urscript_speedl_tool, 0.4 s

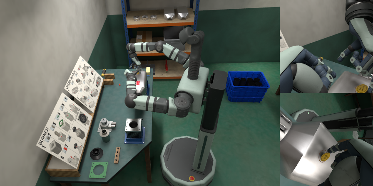R -116 1055 1425, -37 90 -24, 86 23 -45, 60, tips 12 -10 103, 13 89 104, 6 36 63, -8 34 55. L -140 1029 1359, 32 61 73, 80 23 -55, 0, tips 18 -37 68, 15 -38 104, 5 -37 62, -8 -34 55. Base. Camera 2060, -5 68 73, 100 7 0

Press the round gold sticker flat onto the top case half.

speedl(in_tool([0.012, -0.001, 0.005, -0.03, -0.10, 0.17]), a=5) # right
rq_move(64) # right
set_thumb([0.000, 0.000, 0.000]) # right
set_index([0.000, 0.000, 0.000]) # right
set_middle([0.000, 0.000, 0.000]) # right
set_ring([0.000, 0.000, 0.000]) # right
speedl(in_tool([0.000, 0.000, 0.000, 0.00, 0.00, 0.00]), a=5) # left
rq_move(255) # left
set_thumb([0.000, 0.000, 0.000]) # left
set_index([0.000, 0.000, 0.000]) # left
set_middle([0.000, 0.000, 0.000]) # left
set_ring([0.000, 0.000, 0.000]) # left
set_base([0.000, 0.000, 0.000])
